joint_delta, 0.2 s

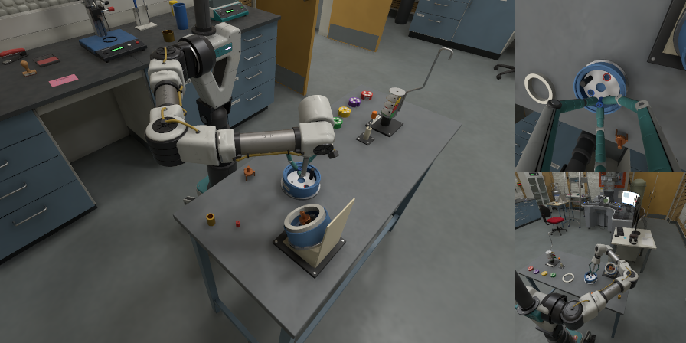R joints 92 41 -87 87 -73 90 -23, 519 -94 93, -20 23 -95, -37 -92 -15, 10, tips 0 -11 199, 9 5 199, -10 6 199. Torso joints 316. Base. Camera 855 -701 767, -46 53 -71, 76 65 0

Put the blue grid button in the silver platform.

R485489496509492483502490t500507498i490495496m509494496 B500500500
